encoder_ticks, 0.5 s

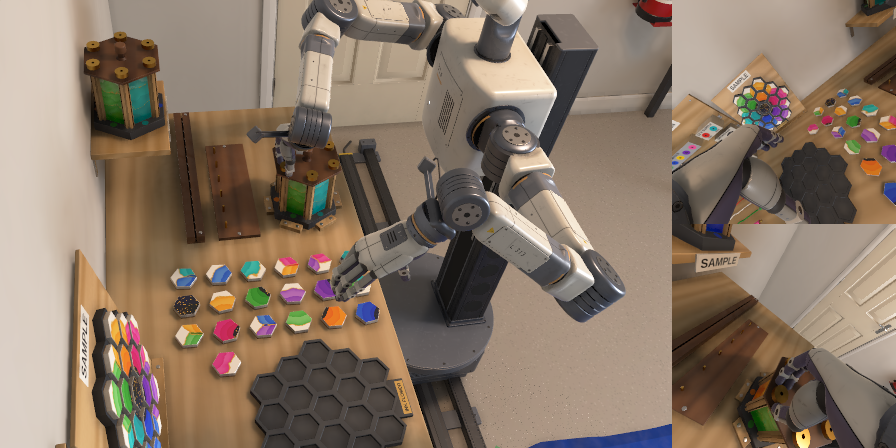R joints 109 -13 -105 68 104 -116 163, 494 66 163, 1 0 -100, 2 -100 0, 24, tips 12 27 125, 24 66 125, 6 67 124, -10 42 57, -22 41 52. L joints 88 93 -51 105 92 -89 13, 429 499 308, 0 0 -100, -100 0 0, 96, tips 15 12 123, 21 -106 124, 4 -106 125, -13 -107 122, -28 -104 102. Torso joints 623. Base. Camera 723 1140 1197, -22 -64 -74, -97 21 11
3287,1905,851,2822,3234,731,3908,24,12,27,125,24,66,125,6,67,124,-10,42,57,-22,41,52,3047,3105,1463,3243,3090,1035,2194,96,15,12,123,21,-106,124,4,-106,125,-13,-107,122,-28,-104,102,623,0,0,2048

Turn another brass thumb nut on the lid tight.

3286,1904,852,2817,3238,729,3905,35,15,21,125,24,71,125,6,71,125,-10,41,63,-21,39,59,3047,3104,1463,3243,3090,1035,2194,96,15,12,123,21,-106,124,4,-106,125,-13,-107,122,-28,-104,102,623,0,0,2048
